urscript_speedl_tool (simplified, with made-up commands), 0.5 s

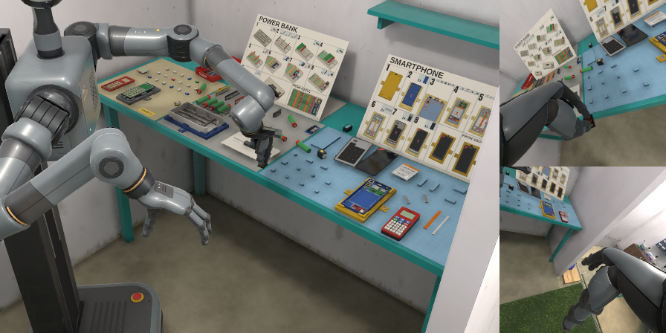R -139 769 877, 0 100 0, 100 0 9, 96, tips 17 -13 122, 29 106 123, 6 107 125, -18 107 121. L 55 928 1381, -1 100 -5, -34 -5 -94, 0, tips 16 -34 123, 24 -54 124, 6 -45 63, -14 -42 57. Base. Camera 1026, 1 57 82, 100 -2 0

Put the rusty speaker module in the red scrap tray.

right: speedl(in_tool([0.011, 0.008, -0.002, 0.01, -0.01, 0.00]), a=5)
right: rq_move(0)
right: set_thumb([0.000, 0.000, 0.000])
right: set_index([0.000, 0.000, 0.000])
right: set_middle([0.000, 0.000, 0.000])
right: set_ring([0.000, 0.000, 0.000])
left: speedl(in_tool([0.002, -0.010, 0.003, -0.02, 0.00, 0.00]), a=5)
left: rq_move(255)
left: set_thumb([0.000, 0.000, 0.000])
left: set_index([0.000, 0.000, 0.000])
left: set_middle([0.000, 0.000, 0.000])
left: set_ring([0.000, 0.000, 0.000])
set_base([0.002, 0.000, 0.006])
